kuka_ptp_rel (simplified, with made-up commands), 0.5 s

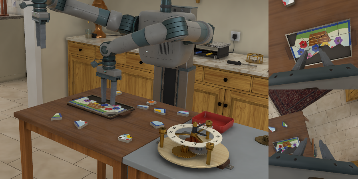R joints 117 53 -102 88 -74 100 62, 618 -401 283, 0 0 -100, -46 -89 0, 53. L joints 101 9 -112 101 -83 68 79, 535 -41 40, 0 0 -100, -18 -98 0, 52. Torso joints 657. Base. Camera 1874 923 607, -82 -50 -29, -53 85 4

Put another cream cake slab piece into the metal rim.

R: PTP_REL {A1 -0.02, A2 0.03, A3 0.00, A4 -0.03, A5 -0.01, A6 -0.01, A7 -0.06}
L: PTP_REL {A1 -0.62, A2 8.51, A3 0.40, A4 -7.33, A5 1.69, A6 2.91, A7 -22.54}
L: GRIP(53.6)
